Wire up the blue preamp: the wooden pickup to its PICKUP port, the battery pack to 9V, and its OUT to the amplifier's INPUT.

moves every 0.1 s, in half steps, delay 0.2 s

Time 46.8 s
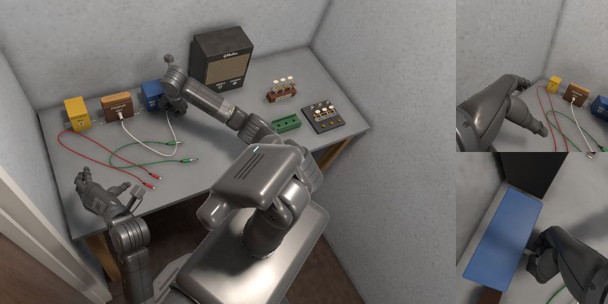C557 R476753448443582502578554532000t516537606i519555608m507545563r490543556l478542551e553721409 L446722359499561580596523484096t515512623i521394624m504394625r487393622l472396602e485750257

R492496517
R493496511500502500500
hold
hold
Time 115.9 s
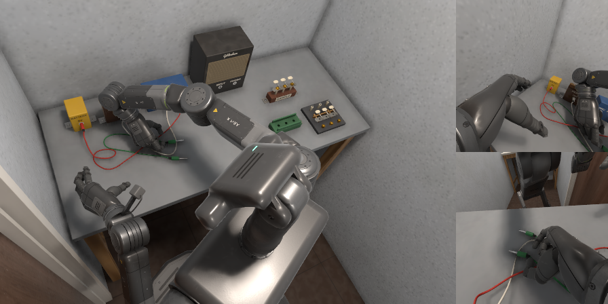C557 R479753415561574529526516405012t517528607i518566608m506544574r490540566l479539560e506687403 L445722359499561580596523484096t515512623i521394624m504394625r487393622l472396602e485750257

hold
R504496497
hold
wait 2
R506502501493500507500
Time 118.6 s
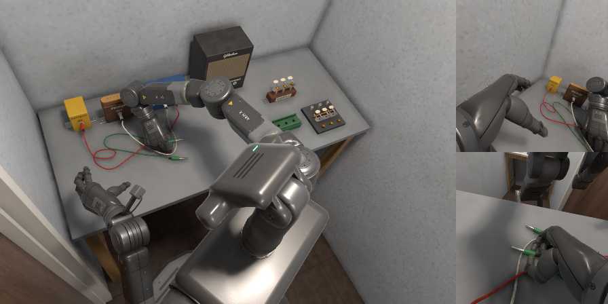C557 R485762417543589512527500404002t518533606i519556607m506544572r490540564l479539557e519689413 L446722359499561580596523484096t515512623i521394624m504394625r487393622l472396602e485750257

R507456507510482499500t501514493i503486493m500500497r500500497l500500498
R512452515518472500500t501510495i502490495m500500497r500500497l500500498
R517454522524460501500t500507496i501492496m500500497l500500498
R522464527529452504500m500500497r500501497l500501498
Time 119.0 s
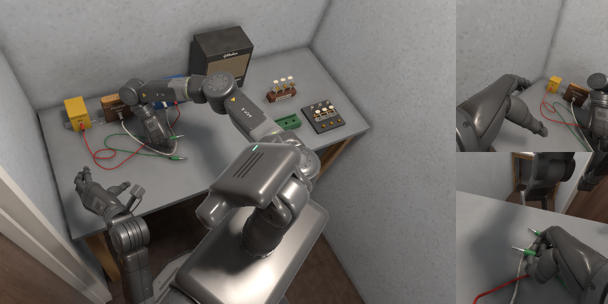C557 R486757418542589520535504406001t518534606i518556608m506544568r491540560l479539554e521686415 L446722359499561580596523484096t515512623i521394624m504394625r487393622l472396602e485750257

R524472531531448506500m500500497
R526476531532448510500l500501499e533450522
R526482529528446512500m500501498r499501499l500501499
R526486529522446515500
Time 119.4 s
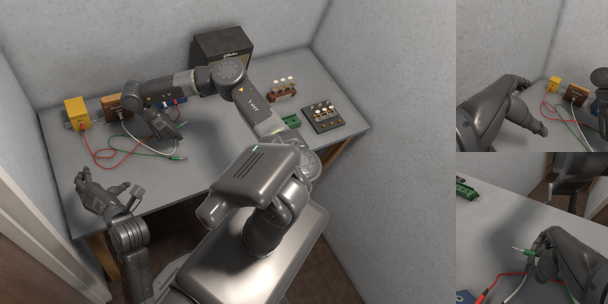C557 R489750425528583549563523426002t518534606i518557608m506544564r491541557l479540552e525676419 L446722359499561580596523484096t515512623i521394624m504394625r487393622l472396602e485750257

R526490527514444516500
R527492525508442517500t501507497r500502499l500501499
R527496523504440516500
R527500521500440514500
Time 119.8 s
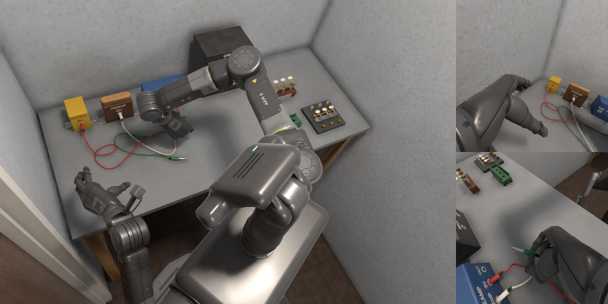C557 R493748432496576565582540458002t518534606i518557608m506545563r490541557l478541551e535668424 L446722359499561580596523484096t515512623i521394624m504394625r487393622l472396602e485750257

R525504519493440511500
R522506517489440508500
R521508519488440504500e596510505
R517510524488440504500e591512500
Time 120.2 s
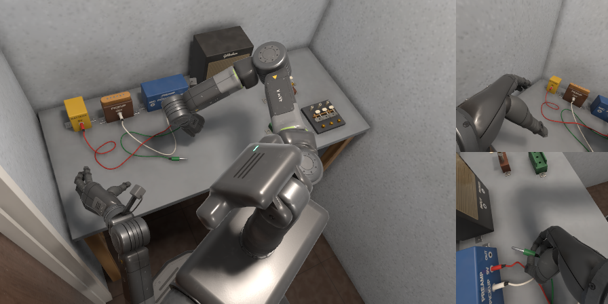C557 R497748436464575555588547493002t518534606i518557608m506545563r490543556l478542550e552665427 L446722359499561580596523484096t515512623i521394624m504394625r487393622l472396602e485750257

R513514535490444501500
R504514542492452501500
R492514547494466499500
R486514546496478499500
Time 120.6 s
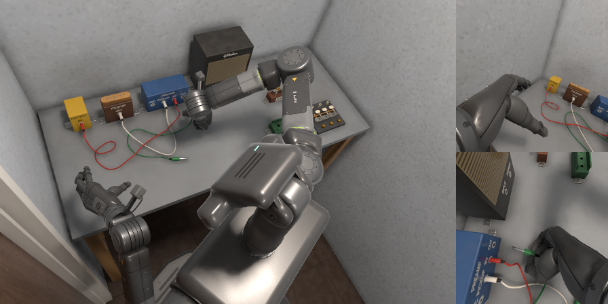C557 R500751441445578530583550524002t518534607i518557608m506545563r490543556l478542550e570666428 L446722359499561580596523484096t515512623i521394624m504394625r487393622l472396602e485750257

R486510532
R492504517498496500500
hold
hold
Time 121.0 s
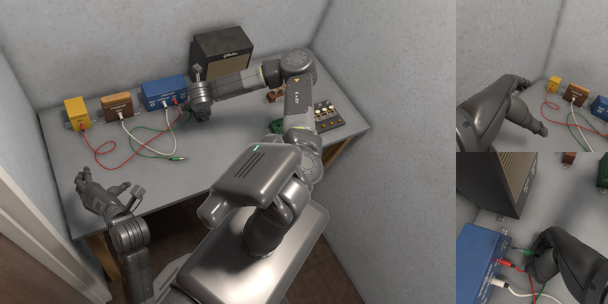C557 R498754449442579520580550534002t518534607i518557608m506545563r490543556l478542550e572667428 L446722359499561580596523484096t515512623i521394624m504394625r487393622l472396602e485750257

hold
R498498500502502500500
R497498504504504499500
R495496509504504499500
R495494509
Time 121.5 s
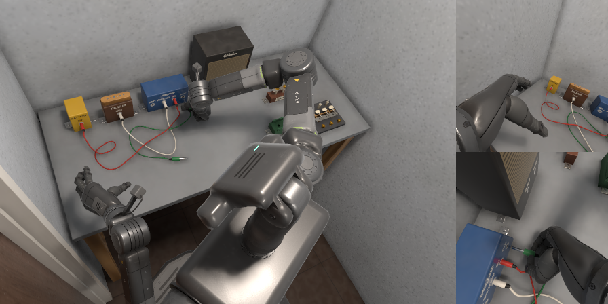C557 R497754449441579520579551534002t518534607i518557608m506545563r490543556l478542550e572667428 L446722359499561580596523484096t515512623i521394624m504394625r487393622l472396602e485750257

R495494509502502500500
R499496506
R501500504
R500504502
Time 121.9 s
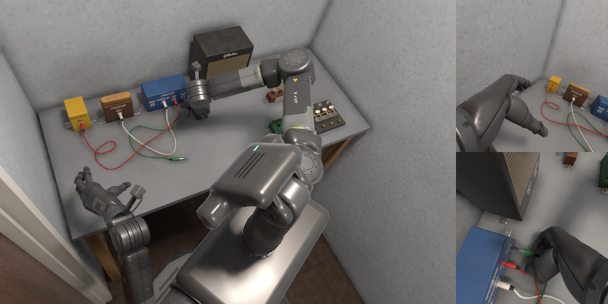C557 R497753451442578523580550533002t518534607i518557608m506545563r490543556l478542550e571667428 L446722359499561580596523484096t515512623i521394624m504394625r487393622l472396602e485750257

R496504501
R494500499
R492496497
R496494499
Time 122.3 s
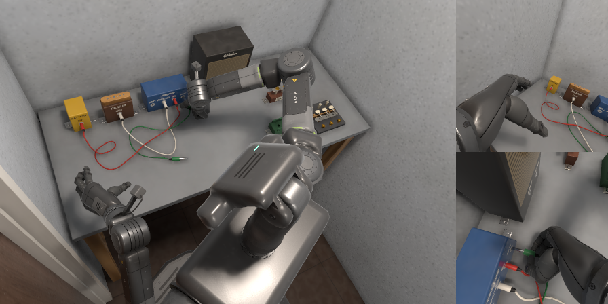C557 R497754452442578523580550533002t518534606i518557608m506545563r490543556l478542550e570668428 L446722359499561580596523484096t515512623i521394624m504394625r487393622l472396602e485750257

R498494502
R501496506
R499498506
hold
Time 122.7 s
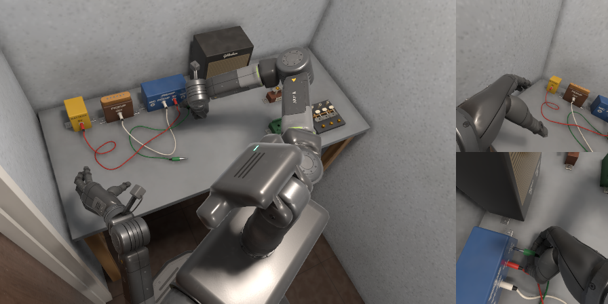C557 R496754452442578523580550533002t518534607i518557608m506545563r490543556l478542550e570667428 L446722359499561580596523484096t515512623i521394624m504394625r487393622l472396602e485750257

hold
hold
R498498500t500510495i502490494
R497498504498500502500t501512494i503488493
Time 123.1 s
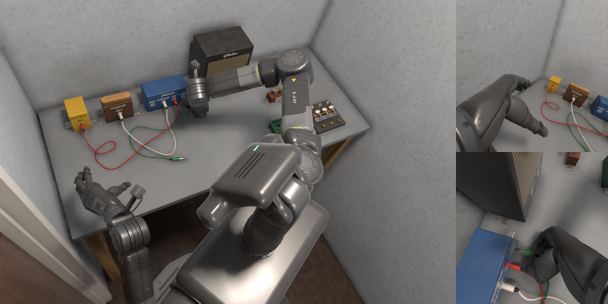C557 R496754453442578523580550533002t518534607i518557608m506545563r490543556l478542550e570667428 L446722359499561580596523484096t515512623i521394624m504394625r487393622l472396602e485750257

R495498507
R493496509498502500500
R493496511498502500500t502513493
R492496513t502516491i503484490
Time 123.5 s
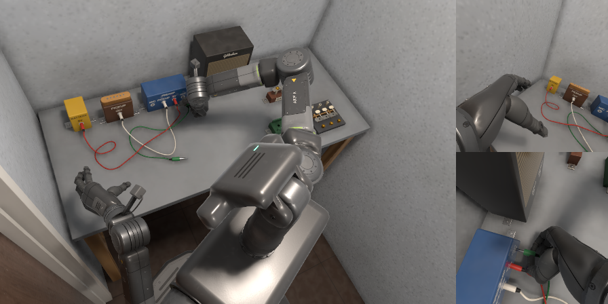C557 R495754454441578523580551533002t517534606i518557608m506545563r490543556l478542550e570668428 L446722359499561580596523484096t515512623i521394624m504394625r487393622l472396602e485750257

R492498513500502502500t503518489i504482488
R492498513500502500500t503521487i504480486
R492496513498502500500t504523485i505478484
R490496515498502500500t505525483i506477482
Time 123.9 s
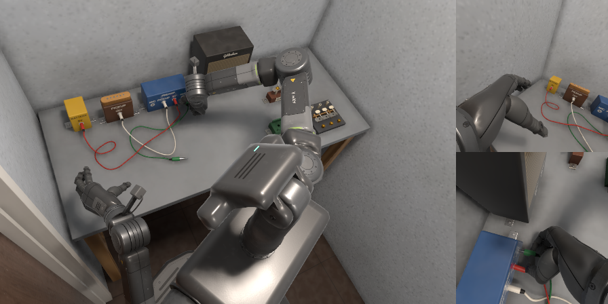C557 R494754456441578523580551531002t517534606i519556608m506545563r490543556l478542550e569668428 L446722359499561580596523484096t515512623i521394624m504394625r487393622l472396602e485750257

R488496520
R489496522500502502500t506524484i506477482
R489496522
R488496520500502500500
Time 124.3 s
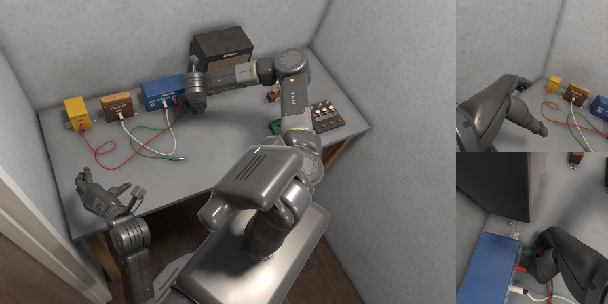C557 R494753457442578522580552530001t516535606i518557608m506545563r490543556l478542550e568668428 L446722358499560580596523484096t515512623i521394624m504394625r487393622l472396602e485750257

R490496517500502500500
R492494515
R492496515500502502500
Re494494501
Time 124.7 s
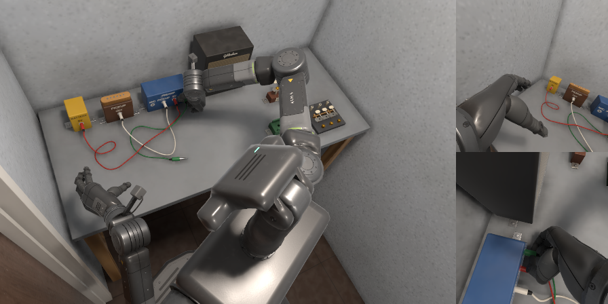C557 R493754459442578522581552528001t515535606i518557608m506545563r490543556l478542550e566668428 L446722358499560580596523484096t515512623i521394624m504394625r487393622l472396602e485750257

hold
hold
hold
R497496504
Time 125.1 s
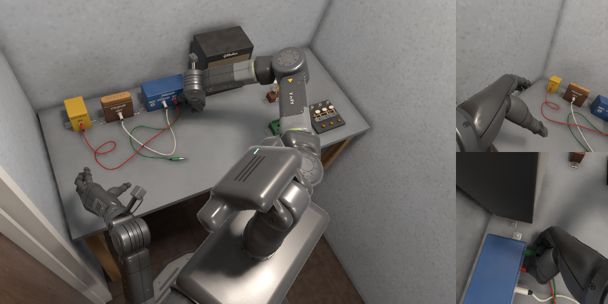C557 R493753459442578523581552528001t515535606i518557608m506545563r490543556l478542550e566667428 L446722358499560580596523484096t515512623i521394624m504394625r487393622l472396602e485751258

R499498496
R499498494
Rt503519488i504482487
Rt500507497i501493497
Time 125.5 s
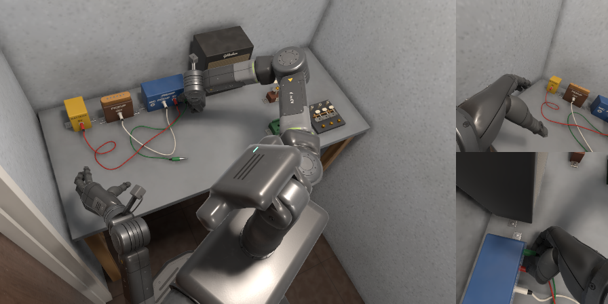C557 R493754459441578523580552528001t517535606i519556608m506545563r490543556l478542550e567667428 L446722359499561580596523484096t515512623i521394624m504394625r487393622l472396602e485751258

Rt499500500i500500501
Rt500499500i500501500
Rt500498499i500501499
Rt500497499i500501499
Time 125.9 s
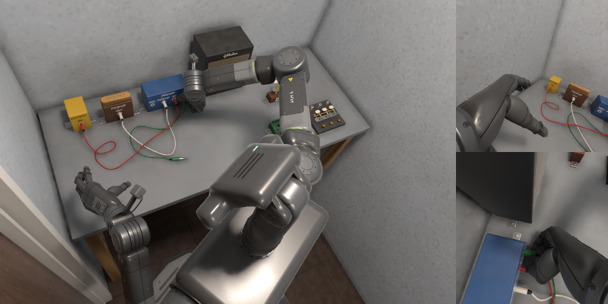C557 R493753459441578523580552528003t516534607i518558609m506545563r490543556l478542550e567667428 L446722359499561580596523484096t515512623i521394624m504394625r487393622l472396602e485751258

Rt500494499i499506499m500499502r500499501l500499501
Rt500493500i499509499m500499506r500499502l501497503
Rt501497501m500498507r500498506l500499504
Ri500503500m500499507r500499504l501498504
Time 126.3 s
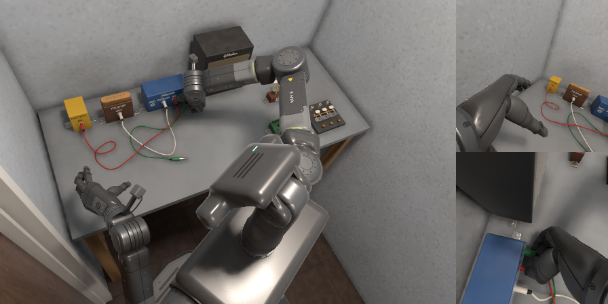C557 R493754458441578523580552528010t516529606i518563608m506544564r490542556l478541551e567667428 L446722359499561580596523484096t515512623i521394624m504394625r487393622l472396602e485751258

R501494496t501501500m500500505l501499505
R513482488502502500500i500499501m500501504r500498503
R523466477504504501500i500499500r500498503l500501503
R533452457512512502500r500499503l500500502
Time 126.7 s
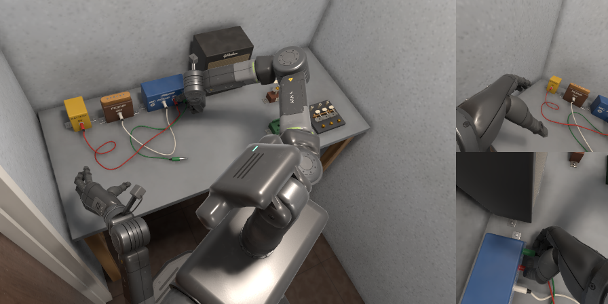C557 R493753458441578523580552528014t517527607i518567607m506543572r490541561l479539557e567667428 L446722359499561580596523484096t515512623i521394624m504394625r487393622l472396602e485751258

R531446441523522503500
R517458433528536500500r500501501
R501474433528550496500r500501501
R490490437523558493500r500501501e394498504
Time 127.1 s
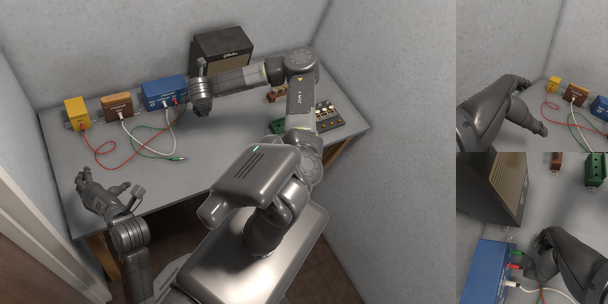C557 R499744450444574537583551524013t517527606i517567608m506544574r490539565l479539559e574665427 L446722359499561580596523484096t515512623i521394624m504394625r487393622l472396602e485751258

R484498440521562489500e374506497
R482502442518562485500e375516488
R482506442514562482500e378524480
R480508440508562481500e387524473
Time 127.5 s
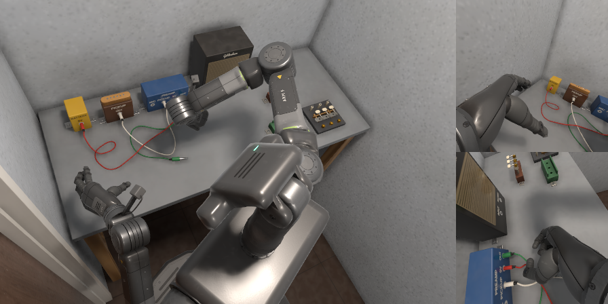C557 R498742439468568566590544498013t517527606i518567607m506544574r490540566l479539559e556665428 L446722359499561580596523484096t515512623i521394624m504394625r487393622l472396602e485750257

R476510439504562481500e390516464
R473512437498562482500e402516461
R471514435494562483500e412516457
R469516435488562485500e430524461
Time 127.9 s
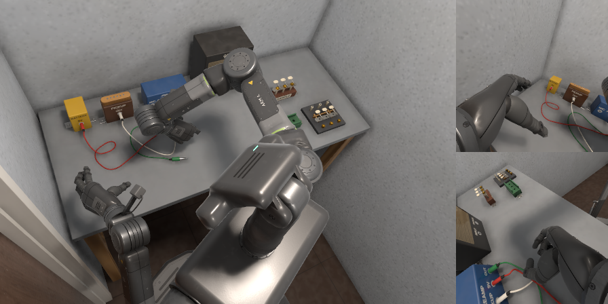C557 R496744427508566575586533462013t517527606i518567607m506544574r490540566l479539559e533669423 L446722359499561580596523484096t515512623i521394624m504394625r487393622l472396602e485750257

R469518435484560488500e438528462
R467522436481560490500e451530464
R467522436479560493500
R470520441479556497500
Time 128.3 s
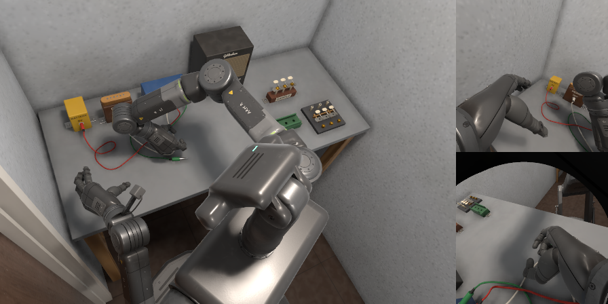C557 R491748413544569558565520426013t517527606i518567607m506544574r490540566l479539559e517674414 L446722359499561579596523484096t515512623i521394624m504394625r487393622l472396602e485750257

R475516449482548500500
R478514458484538504500
R484510468488530504500
R491506481492518503500
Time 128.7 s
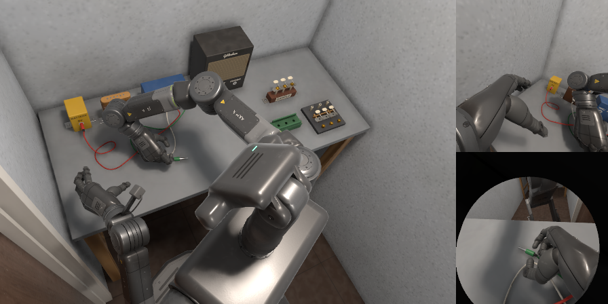C557 R486752401562573528534508406013t517527606i517567607m506544574r490540566l479539559e512681409 L445722359499561580596523484096t515512623i521394624m504394625r487393622l472396602e485750257

R497502490496510501500
R499500496
hold
hold
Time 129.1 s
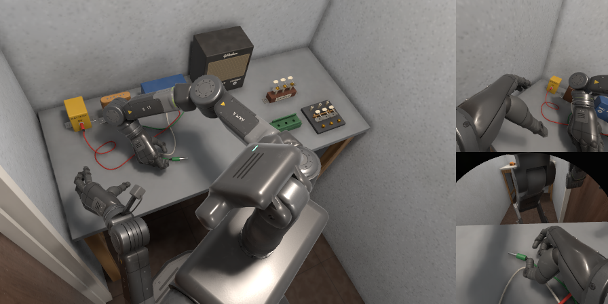C557 R484753397564575517522503403013t517527606i518567607m506544574r490540566l479539559e512684409 L446722359499561580596523484096t515512623i521394624m504394625r487393622l472396602e485750257

hold
R508502501497500508500
R515508504494502517500
R521514509493504523500
R523518509491506525500
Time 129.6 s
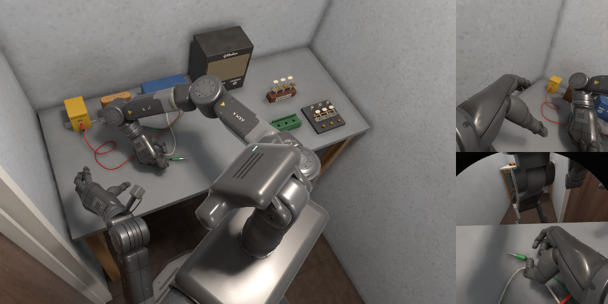C557 R484754397562576517522503403013t517527606i518567607m506544574r490540566l479539559e513684410 L445722359499561580596523484096t515512623i521394624m504394625r487393622l472396602e485750257

R523520507491504525500
R521522505493504521500
R514520502496502513500
R506518501
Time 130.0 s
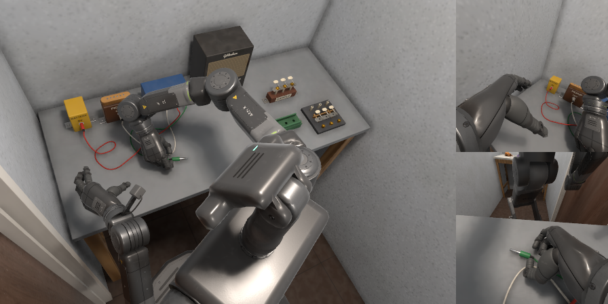C557 R488758399549586510519501402013t517527606i518567607m506544574r490540566l479539559e524684417 L446722359499561580596523484096t515512623i521394624m504394625r487393622l472396602e485750257

R502514498
R500508498500500500500t500503500i500497500
Rt500505500i500495500
R502502498
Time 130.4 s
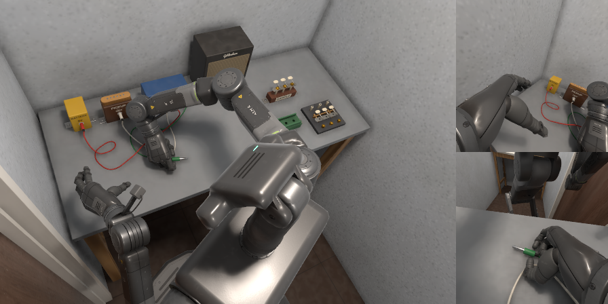C557 R489762399545589508518500402013t518527606i518567607m506544574r490540566l479539559e527685418 L446722359499561580596523484096t515512623i521394624m504394625r487393622l472396602e485750257

Ri500495500
Ri500495500
Rt499503500
Rt499504500i500495500
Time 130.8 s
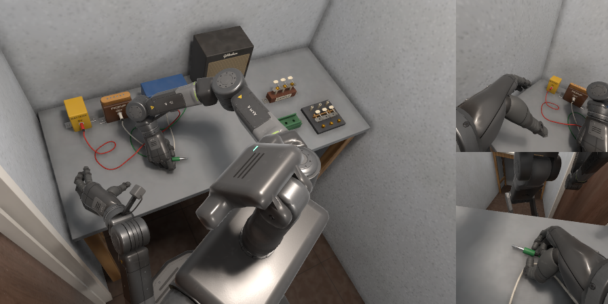C557 R489762399544589508518500402008t518530606i518562608m506544574r490540566l479539559e527685418 L446722359499561580596523484096t515512623i521394624m504394625r487393622l472396602e485750257

Rt499504500i500495500
Rt499501500i500499500
Rt500507497i501494497m500500499r500500499l500500499
Rt501514493i503488493m500500497r500500497l501500497
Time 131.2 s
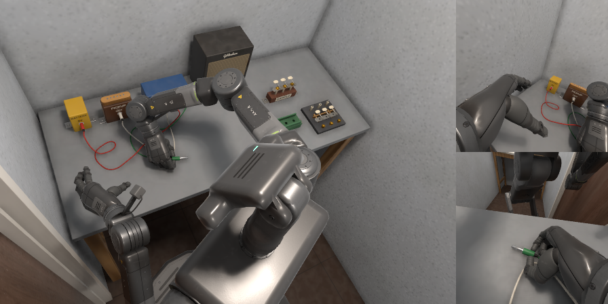C557 R489762399544589508518500402004t518531607i518557608m506544574r490540566l479539559e527685418 L446722359499561580596523484096t515512623i521394624m504394625r487393622l472396602e485750257

Rt501518491i503485490
R502500500i503485491m500500497r500500497l501501497
R508490503502496500500m500500497r500500497l501500497
R519476508506492499500m500500497l500500498
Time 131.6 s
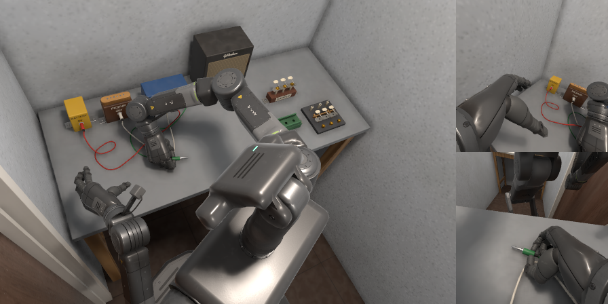C557 R489762399544589508518500402002t519533606i519556607m507544571r490540563l479539557e527685418 L446722359499561580596523484096t515512623i521394624m504394625r487393622l472396602e485750257

R535466518512482498500t501515492i502486491m500500497r500500497l500500498
R552464529518470498500t501510495i501490495m500500497l500500498
R570468541524458499500t501508496i501492496m500500497r500501497l500501498
R581476548530450500500t501509495i501491495m500500497l500501498
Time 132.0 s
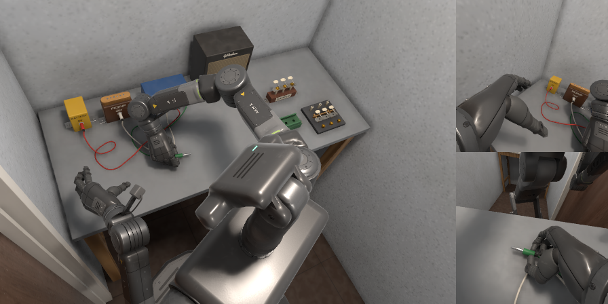C557 R493759402544589514524504403001t517534606i519556608m507544568r491540560l479539554e530682420 L446722359499561580596523484096t515512623i521394624m504394625r487393622l472396602e485750257

R588480553533444504500t501511494i502489493m500500497r499501498
R588486555531442506500t502513493i503487492m500501498r499501499l500501499e569456521
R584488557528442510500t502514492i503486491e577458518
R577490560524442513500t502516491i503485491r500502499l500501499e589468514
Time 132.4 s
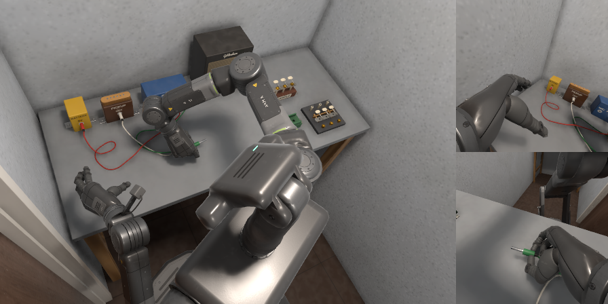C557 R508754412533583544553522418001t517534606i518556608m507544564r490541557l479540552e540673425 L446722359499561580596523484096t515512623i521394624m504394625r487393622l472396602e485750257

R571492563516440514500t502517491i503484490e614490511
R563494562510438515500i503484490e642512503
R553494564504436516500t502515492i503486491e652518490
R545494567500436514500t502516491i502485491e654514475
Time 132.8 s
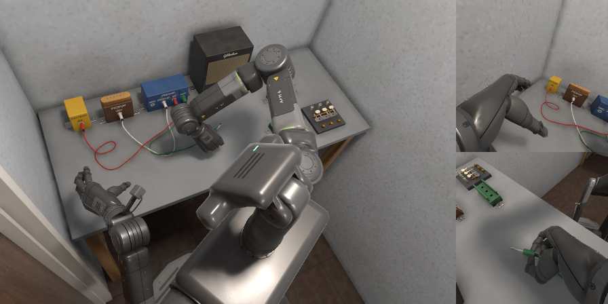C557 R522752425503576565578539451002t517534606i519556608m507545563r490543556l478541551e558667428 L446722359499561580596523484096t515512623i521394624m504394625r487393622l472396602e485750257

R538494570495436509500i503484490e642512463
R532496570493436507500
R524498573490436503500
R519500580488436502500
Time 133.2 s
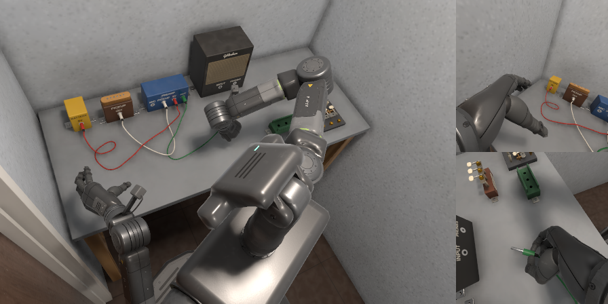C557 R531751439468575558587547488002t517534606i519556608m507545563r490543556l478542551e589670424 L446722359499561580596523484096t515512623i521394624m504394625r487393622l472396602e485750257

R509504586488440502500t502515492i502486492
R503508586490448501500t502516491i502485491
R494510575494464499500t503517490i503484490
R488508560498480498500
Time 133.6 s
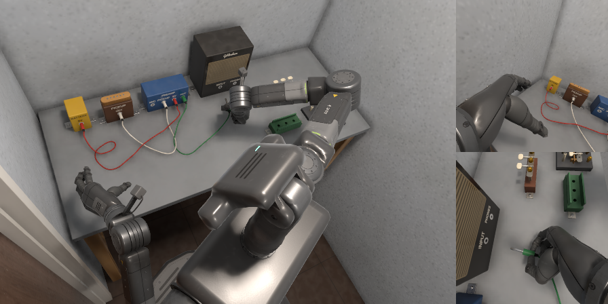C557 R534752454446578533584549521002t517534607i519556608m507545563r490543556l478542551e606671416 L446722359499561580596523484096t515512623i521394624m504394625r487393622l472396602e485750257

R485504538498490500500
R488502518500496500500t502513493i503488493
R495500505t501508496i501492496m500500499
hold
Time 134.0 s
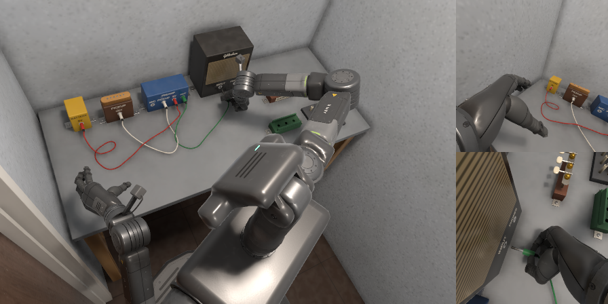C557 R533754466441578520579550535002t517534606i519556608m507545563r490543556l478542551e604671417 L446722359499561580596523484096t515512623i521394624m504394625r487393622l472396602e485750257

Ri502492496
hold
hold
hold
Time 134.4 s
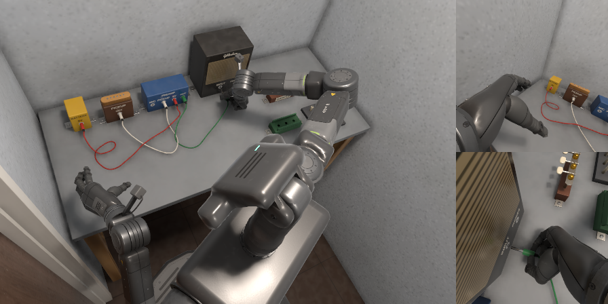C557 R532754467441578520579550535002t517534607i518556608m507545562r490543556l478542551e603671417 L446722359499561580596523484096t515512623i521394624m504394625r487393622l472396602e485750257

hold
R496498499
hold
hold
